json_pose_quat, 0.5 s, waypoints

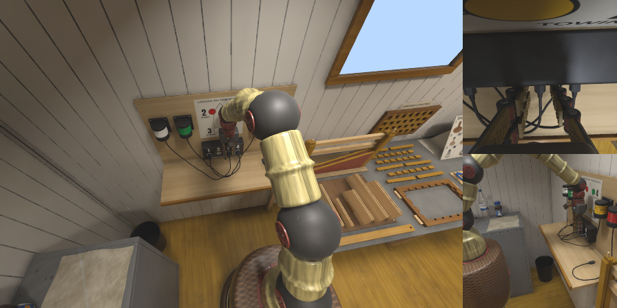R 673 67 111, 2 -1 -100, -1 -100 1, 31. Camera 56 178 876, 62 -12 -77, -19 -98 0
{"arm": {"position": [0.673, 0.067, 0.111], "rotation": [0.003, 1.000, -0.007, 0.008], "gripper": 0.031}}

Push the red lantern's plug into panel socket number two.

{"arm": {"position": [0.630, 0.010, 0.149], "rotation": [0.001, 1.000, -0.006, 0.008], "gripper": 0.050}}
